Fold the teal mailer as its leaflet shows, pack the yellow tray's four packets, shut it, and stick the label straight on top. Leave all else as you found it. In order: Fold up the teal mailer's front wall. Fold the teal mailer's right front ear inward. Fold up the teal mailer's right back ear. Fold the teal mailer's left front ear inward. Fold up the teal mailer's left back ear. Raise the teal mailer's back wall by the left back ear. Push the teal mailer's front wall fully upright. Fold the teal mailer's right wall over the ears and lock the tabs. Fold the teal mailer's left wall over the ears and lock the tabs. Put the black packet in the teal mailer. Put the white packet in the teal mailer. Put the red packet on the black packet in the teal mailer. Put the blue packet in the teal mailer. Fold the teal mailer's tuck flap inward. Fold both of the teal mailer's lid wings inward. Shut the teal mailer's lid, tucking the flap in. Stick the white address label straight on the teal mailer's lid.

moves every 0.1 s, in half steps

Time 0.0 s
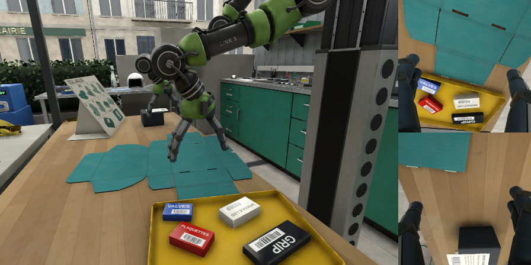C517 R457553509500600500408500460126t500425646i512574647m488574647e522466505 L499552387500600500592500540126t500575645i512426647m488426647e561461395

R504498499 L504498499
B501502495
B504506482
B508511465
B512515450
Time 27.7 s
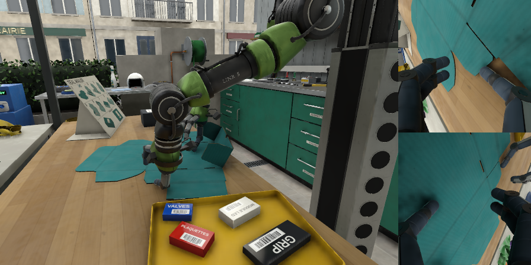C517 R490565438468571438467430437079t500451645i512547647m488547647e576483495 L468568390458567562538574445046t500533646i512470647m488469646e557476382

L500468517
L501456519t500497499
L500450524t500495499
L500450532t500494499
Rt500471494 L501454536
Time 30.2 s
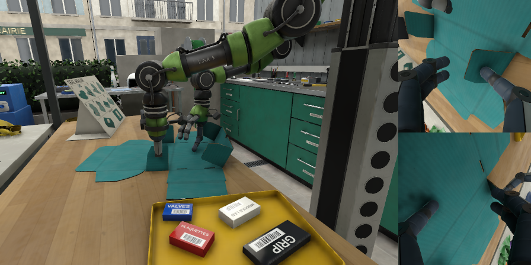C517 R490565438468571438467430437079t500451645i512547647m488547647e576483495 L465559418485575564516566427046t500533646i512470647m488469646e551473392

L499544562471522493500
L500546549472520495500
L500534532481514496500
R506524505
hold
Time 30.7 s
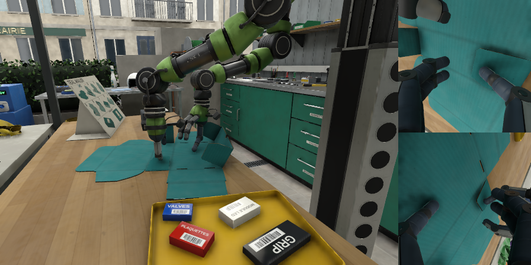C517 R490565439468571438467430437078t500452645i512547647m488547647e576483495 L466566427495585553508553416044t500531646i512470647m488469646e540465400

hold
hold
Lt500501500
L499490491506496501500t500495500i500506499m500505500
L499468471517488503500
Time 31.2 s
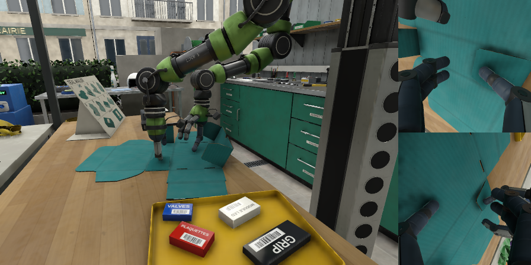C517 R490565439468571438467430437078t500452645i512547647m488547647e576483495 L466566427495585553508553416042t500530645i512471647m488470646e540465400

L501456453521488505500t500495500i500506500m500505500
L503458442513494505500t500495500i500505500m500505500
L503470442502502506500t500495500i500505500m500505500
Rt500471494 L502482447492506503500t500495500i500505500m500505500
L501488456483508500500t500495500i500505500m500504500
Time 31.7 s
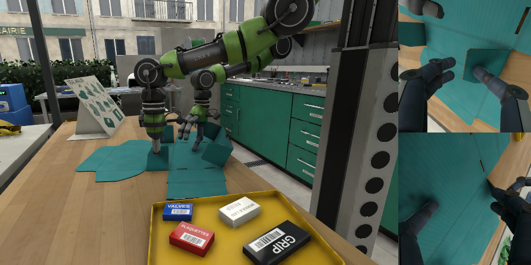C517 R490565439468571438467430437078t500452645i512547647m488547647e576483495 L466559416490581558509559420025t500521645i512479646m488478646e550472393

L502496467473508497500t500495500i500505500m500504500
L500498476468508496500t500495500i500505500m500504500
L500502483462506495500t500495500i500505500m500504500
L499502484461506493500t500495500i500505500m500504500
L500504486461506493500t500495500i500505500m500504500
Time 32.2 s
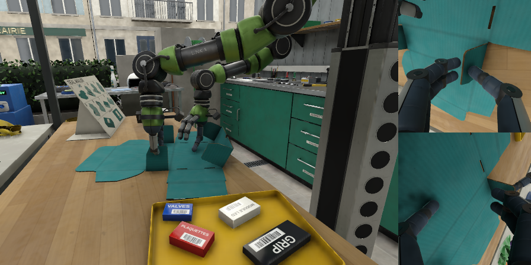C517 R490565439468571438467430437078t500452645i512547647m488547647e576483495 L466559410495592539506540408011t500514645i512486647m488484646e548471396

L498502487467506494500t500495500i500505500m500505500
Lt500495500i500505500m500505500
Lt500495500i500505500m500505500
Lt500501500i500501500m500505500
Lm500505500
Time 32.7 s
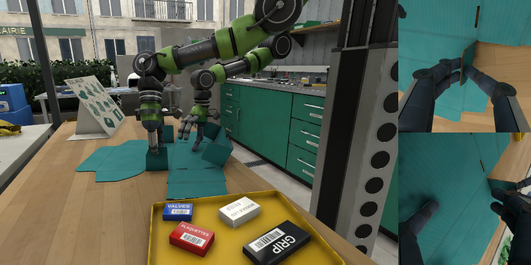C517 R490565439468571438467430437078t500452645i512547647m488547647e576483495 L466559408499597526505526403001t500509646i512491647m488490647e545469398

Lt500494498i500505498m500503499
Lt500484493i500512495m500507496
Lt500477488i500517492m500513493
Lt500477487i500519491m500516492
Lm500516492
Lt500479488
Li500519490
L501500502
